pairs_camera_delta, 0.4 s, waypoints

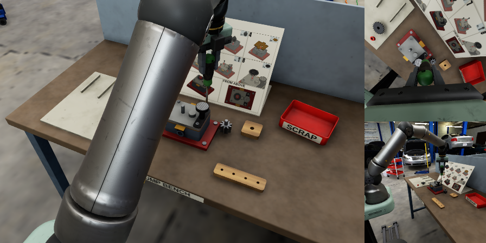R 75 -156 865, 1 71 70, 87 -36 34, 33. Camera 741, -1 -71 -70

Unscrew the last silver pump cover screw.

position x=-1 y=+3 z=+1 rotation rx=-0.7 ry=-37.9 rz=-37.5 grip=-33
